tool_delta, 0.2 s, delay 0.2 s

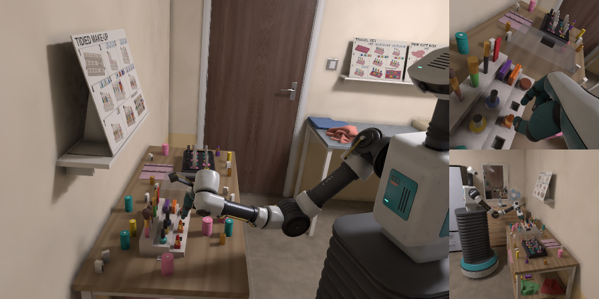R -92 654 943, -29 96 -3, -5 1 100, 10, tips 16 30 123, 16 68 125, 6 44 72, -10 40 64, -21 40 58. Base. Camera 751, 3 39 92, 100 -8 0

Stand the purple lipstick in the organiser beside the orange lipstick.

R508507466502507496503t500495501i500500501m500500502r500500501l500499501 B500500500
